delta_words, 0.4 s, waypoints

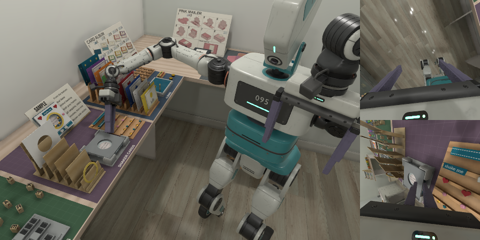R -277 705 804, 3 68 -73, 22 71 67, 20. L 278 385 388, 0 100 0, -76 0 65, 128. Base. Camera 1603, 3 62 78, 100 -4 0

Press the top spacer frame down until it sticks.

R right 9 up 12 near 9 tipaway 5 tipright 2 L right 0 B500500500
